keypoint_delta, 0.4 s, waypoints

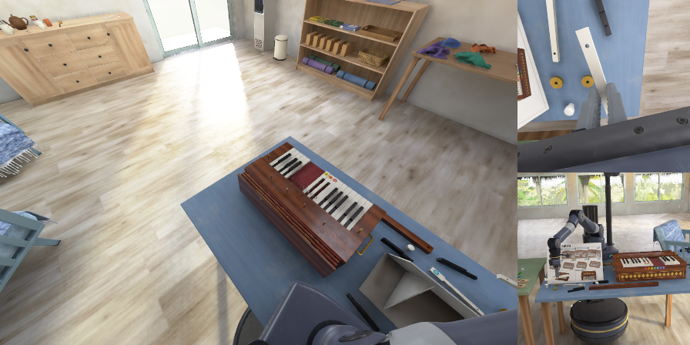R 815 650 70, 1 100 0, 59 0 81, 12. Base. Camera 775, 0 78 63, 100 0 0

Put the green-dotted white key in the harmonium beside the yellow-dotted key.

R425433551510500507486500493 B500500500
